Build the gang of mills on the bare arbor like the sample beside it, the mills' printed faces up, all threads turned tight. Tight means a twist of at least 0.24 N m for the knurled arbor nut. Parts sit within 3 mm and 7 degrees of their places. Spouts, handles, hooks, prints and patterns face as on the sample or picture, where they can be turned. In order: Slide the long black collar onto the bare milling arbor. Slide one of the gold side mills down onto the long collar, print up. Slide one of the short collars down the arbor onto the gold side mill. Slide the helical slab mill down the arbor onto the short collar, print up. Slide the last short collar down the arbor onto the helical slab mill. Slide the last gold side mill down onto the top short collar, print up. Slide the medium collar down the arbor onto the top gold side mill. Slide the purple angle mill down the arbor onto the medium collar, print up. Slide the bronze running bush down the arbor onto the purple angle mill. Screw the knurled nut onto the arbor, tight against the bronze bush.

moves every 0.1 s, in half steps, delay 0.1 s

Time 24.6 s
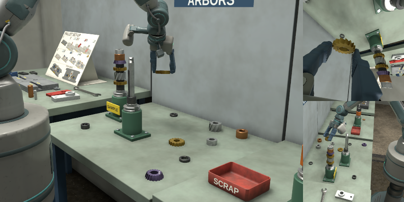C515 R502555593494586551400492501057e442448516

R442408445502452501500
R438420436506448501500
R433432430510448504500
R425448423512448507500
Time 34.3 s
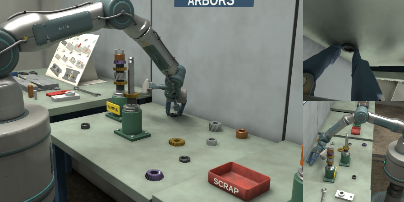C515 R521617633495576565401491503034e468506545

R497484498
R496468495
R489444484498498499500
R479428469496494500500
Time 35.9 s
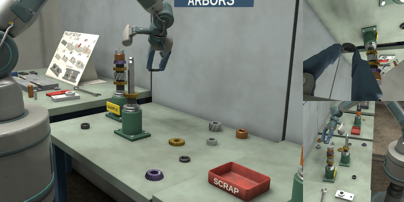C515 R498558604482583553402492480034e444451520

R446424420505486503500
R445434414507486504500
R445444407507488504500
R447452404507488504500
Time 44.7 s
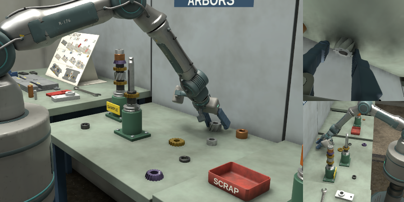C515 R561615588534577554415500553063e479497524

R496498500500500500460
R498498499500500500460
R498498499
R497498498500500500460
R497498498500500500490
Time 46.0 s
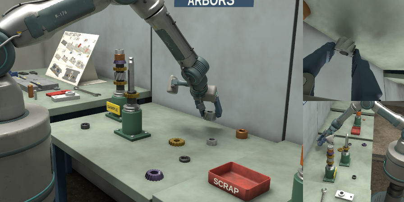C515 R551600586518577561404501528049e475482518

R431406483497438501500
R435404483497438501500
R438402483497436501500
R438404483500436500500
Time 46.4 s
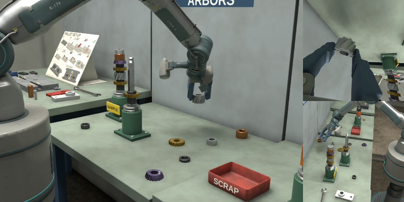C515 R537582582492579561401500487049e471474513

R438404483500438500500
R436406482500438500500
R430406480500438500500
R425410477502438501500
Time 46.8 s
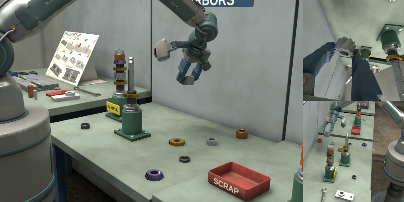C515 R523562578465579550418500442049e467468513

R420414474502438501500
R415420471501440503500
R408426469502442504500
R405436467502446504500
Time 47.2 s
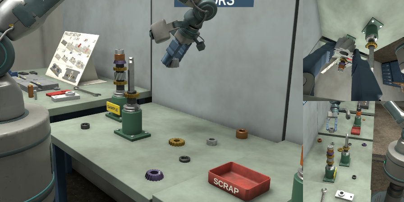C515 R509548573449579535443500418049e460462513

R401446462502448504500
R397454462501450503500
R403464464501454503500
R414474468501460503500
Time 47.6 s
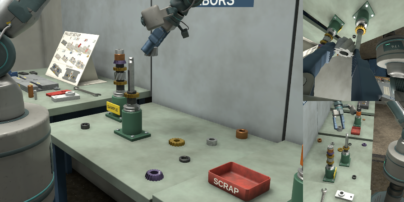C515 R490539566439578516475501403049e450453513

R438488476501470503500
R461500483501484503500
R479506492501494503500
hold
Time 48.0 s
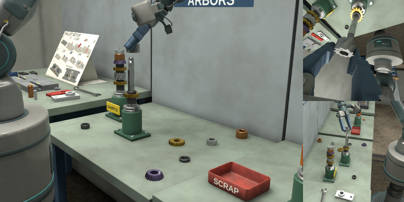C515 R478538562436576506492500400049e446450514

hold
hold
R497500498501502498500
R497502498501504498500
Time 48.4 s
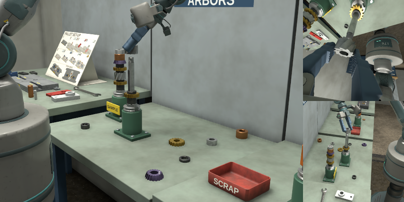C515 R478538562436576506492500400049e445450514

R498506496
R499510497
R498514499
R498516499
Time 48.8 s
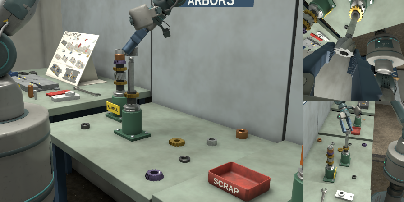C515 R478541562436577507490501400049e446450514

R498516499
R499518497
R498520499
R498522499
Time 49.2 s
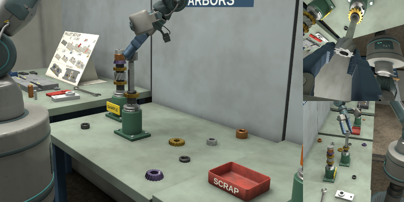C515 R478545562436577507490501400049e447451514

R498526499
R499528497
R498528499
R498522499
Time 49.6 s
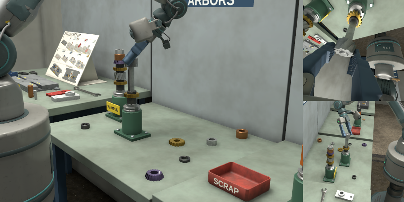C515 R478551562436576507490501400049e449453516

R498518499501500498500
R498516499
R498518499
R499526497
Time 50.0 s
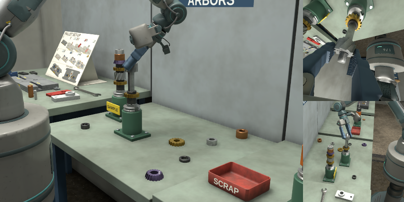C515 R478556562436577507490501400049e450455516

R499538497
R498548499
R498558499
R497560498
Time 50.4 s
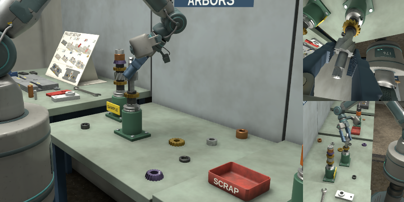C515 R478565562436577507490501400049e454459519

R498546496
R498526496
R498510499
R497504498
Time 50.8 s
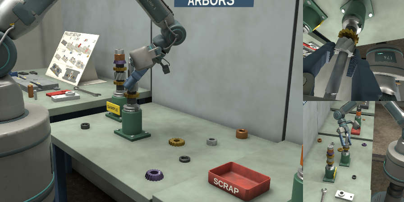C515 R478573562436577507490501400049e457462520

hold
hold
R497500498500500500513
hold
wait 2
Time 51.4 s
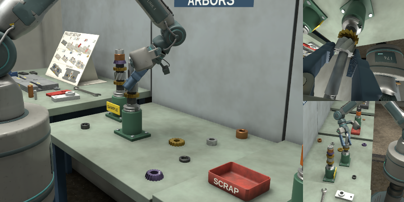C515 R478573562436577507490501400061e457462520

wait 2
R499496497
R499492494
R510482492
R530468493
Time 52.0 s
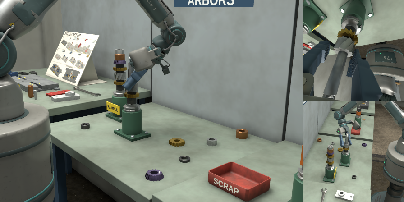C515 R478572561436577507490501400062e457461520

R555466482499500494500
R574480461498502485500
R577504437497504475487
R574528419495506466500
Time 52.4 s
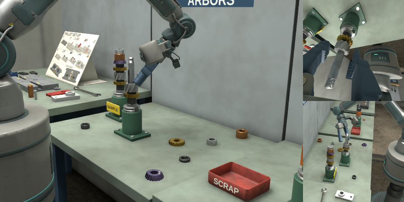C515 R492568555444582507489501401062e458461515

R567544410491508457500
R564552408488510450500
R561556408484514446500
R558564409483516447500
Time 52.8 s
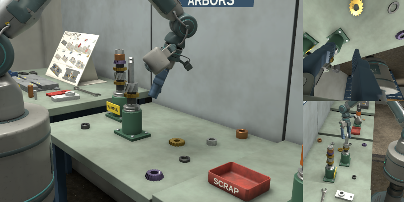C515 R505578537471596504481498402049e456455507

R556568413483516455500
R553572418485514467500
R551574421488514478500
R548576422491512488500
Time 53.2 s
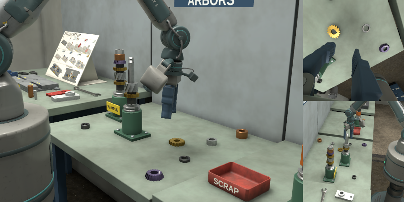C515 R516593520494600496470494405049e460457503

R545570427493510493500
R538562434495508497500
R530550451497506498500
R518538467497504498500
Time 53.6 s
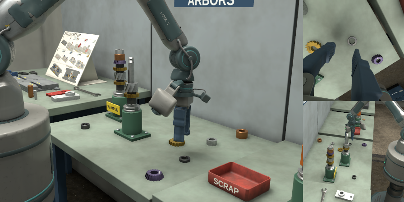C515 R524606507496600493464492407049e470466499

R508522484
R501508494
hold
hold
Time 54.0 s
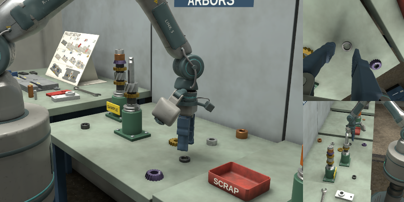C515 R526609505496600492463491408049e472469498

R497498501
hold
hold
hold
R496498502
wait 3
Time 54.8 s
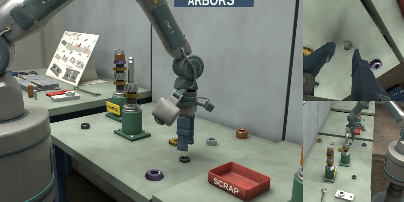C515 R526609505496600492463491408049e472469499

R498510499
R499526497501502498500
R499542497
R498546499
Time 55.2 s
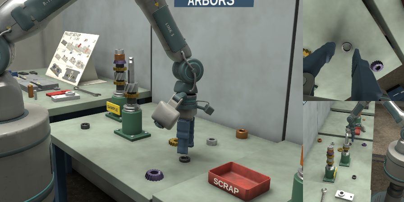C515 R526614504497600492462492408049e474472499

R497538501
R499524502
hold
R497502501
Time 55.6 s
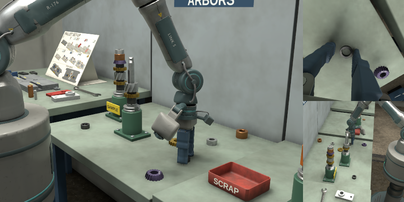C515 R526620505497600492462492408049e476476499

hold
hold
R498500499499500502460
R498498499499500502460
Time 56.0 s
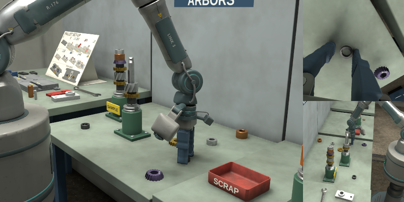C515 R526620505497600493462492408049e477476499

R497500501499500502460
hold
R497498501500500500465
hold
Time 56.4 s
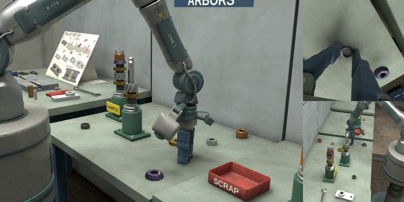C515 R526620505496600492462491408034e477476499

R497492501
R497478501
R493464503498510499500
R489456507498526499500
R484450514500544500500
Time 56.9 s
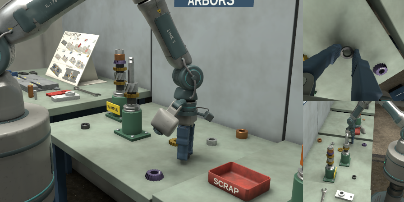C515 R525614505496600492455491411034e474472499

R482444517500558500500
R480438521500564500500
R479436522500566500500
R483434524500566500500
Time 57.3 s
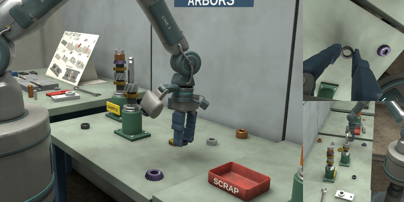C515 R521601509494600495419492442034e468464499

R484432523500566500500
R484430523500564500500
R484430523500564500500
R483430527500566500500
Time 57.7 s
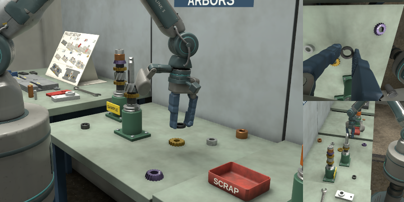C515 R519590514492600497403492478034e460456499

R484430530499566502500
R483430532499566502500
R483430534500566500500
R481430538500566500500
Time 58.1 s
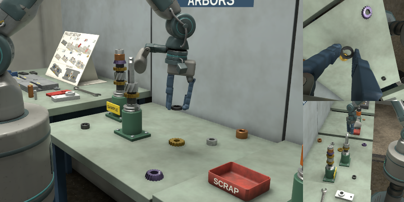C515 R516576520491600500403492524034e452450499

R479432541500564500500
R478434543500564500500
R474436545500566500500
R472438549500566500500
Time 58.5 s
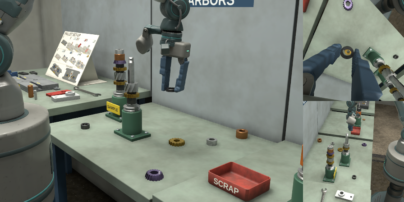C515 R512563528493600504423492564034e443444500

R469440554500566500500
R466442559501566498500
R464446562501566498500
R459450566501566498500
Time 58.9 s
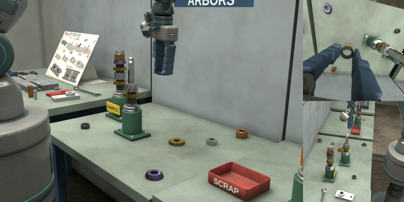C515 R506552540496600507460492591034e434440501

R457454570500566500500
R451458576502566501500
R447462578503566499500
R443468580501566498500
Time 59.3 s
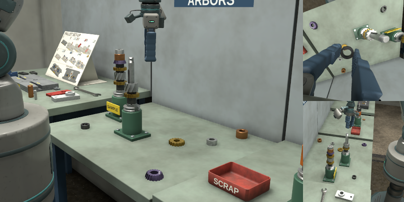C515 R497544555500600508504492600034e426437503

R442476579500566500500
R449484572500560500500
R458492556500552500500
R474500535501540498500
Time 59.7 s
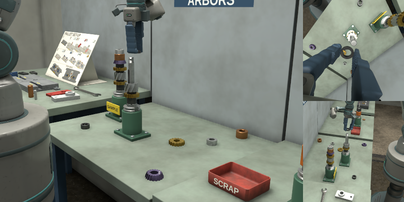C515 R487540570503600507544493589034e421436507

R485506517502526501500
R495508504502512501500
hold
hold
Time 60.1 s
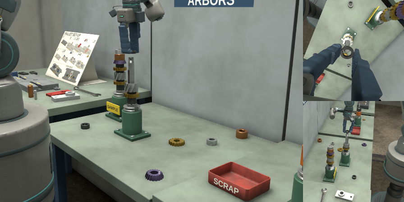C515 R485542572504600507555492583034e421437508

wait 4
R499498494
hold
hold
R499496497
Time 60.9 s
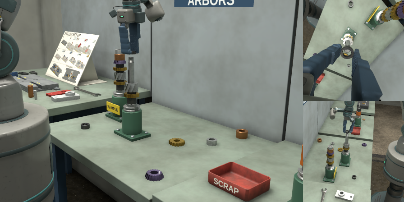C515 R485542572504600507555492583034e420436508

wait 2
R498500499
R496504500
R496506500
R497508498
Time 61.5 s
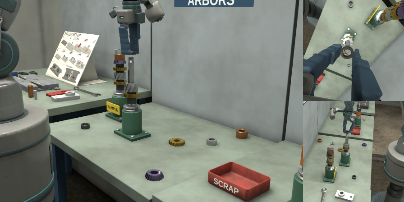C515 R485543572504600507554492583034e421437508

R499510497
R499514497
R499516497
R499518497
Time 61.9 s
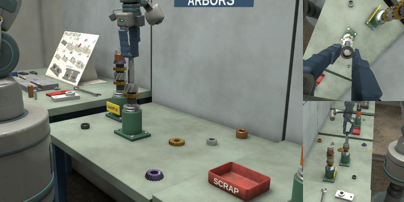C515 R485547572504600507555492583034e422437509

R499520497
R499522497
R497528498
R497532498
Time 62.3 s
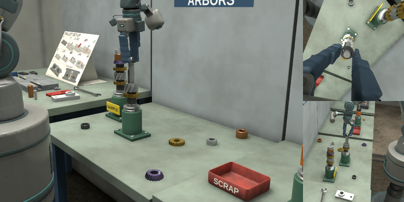C515 R485551572504600507555492583034e423438511

R498530499
R499524497
R499516497501500498500
R499512497
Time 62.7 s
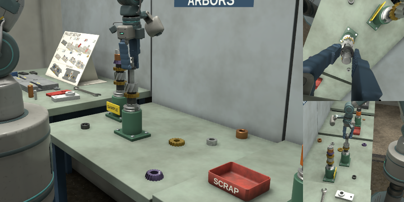C515 R485557572504600507554492583034e425439513

R498504499
hold
hold
R499508497
R498522496
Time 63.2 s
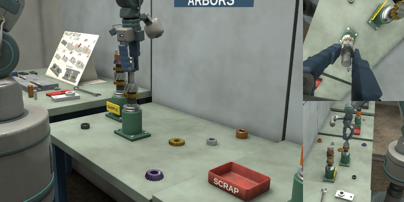C515 R485558572505600507554491584034e425440513

R498538496
R498542499
R498536499
R497524498
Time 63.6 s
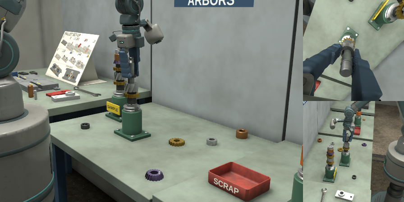C515 R485566572505600507554491584034e429442516

R498512496
R498506496
R499502497
hold
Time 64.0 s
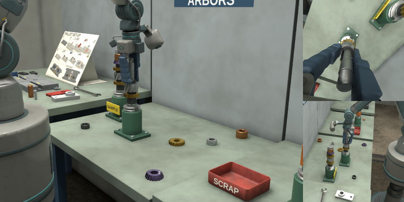C515 R485569572505600507554491584034e429443517

hold
hold
R498498499500500500514
hold
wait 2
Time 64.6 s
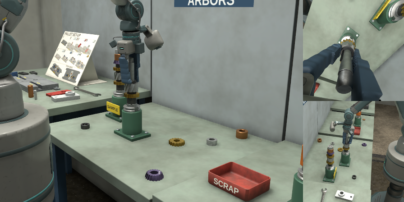C515 R485569572505600507554492583045e430443517

hold
hold
R499496497
R500492500
R502476501
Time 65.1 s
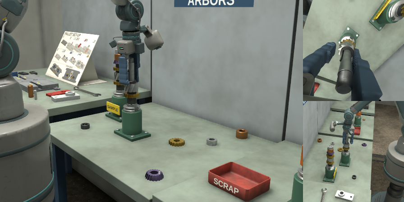C515 R485569572505600507554492584048e429443517

R502454501
R500426500
R498402499
R509396494
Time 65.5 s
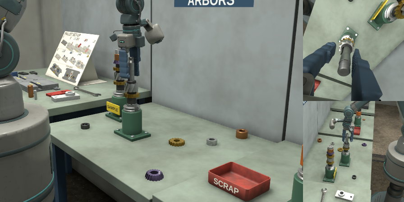C515 R485558573505600507554491583048e425439513

R531406484
R556448474499498502523
R575502466
R581552463
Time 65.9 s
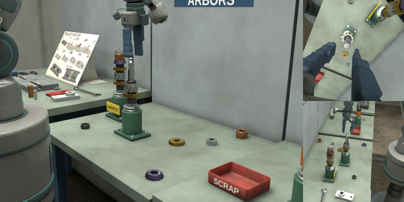C515 R492544569504600507554492584048e426439509

R576576465
R567586468
R557592469
R553598471
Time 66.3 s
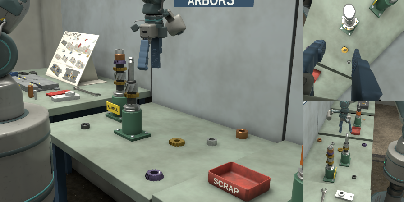C515 R507559563503600507554492584071e440446513

R549598474
R547600477
R544600478
R540602477
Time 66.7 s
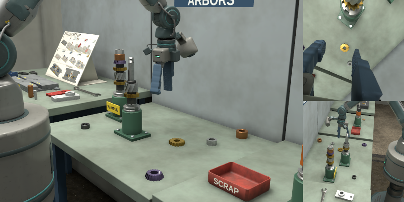C515 R519582557504600507554493584071e453457517

R540602477502498497500
R536596480
R530586481
R523566486
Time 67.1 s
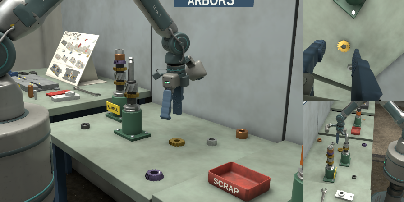C515 R526600554504600507553491585071e464469518

R512548491
R506526494
hold
R498500499
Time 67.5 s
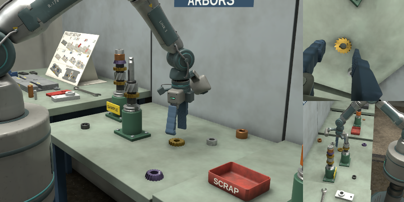C515 R528609552505600507553491585071e468474519

hold
hold
hold
hold
